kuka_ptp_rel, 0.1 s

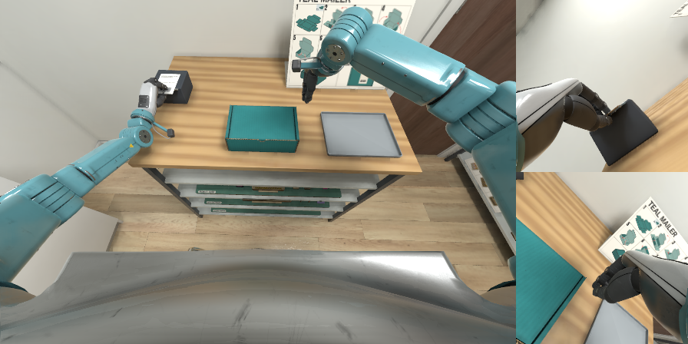R joints 80 31 -73 88 49 -79 56, 598 -152 139, -10 0 -99, 99 -2 -10, 0, tips 15 41 124, 22 51 126, 4 50 125. L joints 45 37 -54 56 -105 -30 163, 707 345 77, 87 -5 -49, -49 3 -87, 2, tips 15 -39 125, 22 -56 126, 4 -57 125. Torso joints 310. Base. Head 0 62. Camera 131 0 526, 47 0 -88, 0 -100 0

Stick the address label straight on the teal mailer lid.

L: GRIP(0.2)
L: SET_thumb({thumb_x 0.1, thumb_y -2.1, thumb_z -1.1})
L: SET_middle({middle_x 0.0, middle_y 1.3, middle_z -0.1})
